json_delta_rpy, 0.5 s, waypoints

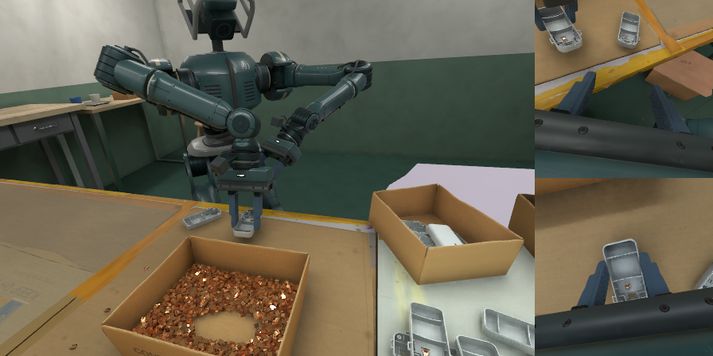R 577 -147 40, 22 -17 -96, -65 -76 -1, 40. L 434 -52 70, 12 -79 -60, -99 -15 1, 70. Camera 1033 -291 362, -83 37 -42, 43 90 -7

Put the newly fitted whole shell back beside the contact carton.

{"right": {"position": {"x": 39.7, "y": 6.7, "z": 2.4}, "rotation": {"roll": -0.4, "pitch": 0.0, "yaw": 33.2}, "grip": 0.01}, "left": {"position": {"x": 0.1, "y": 0.0, "z": -0.1}}}
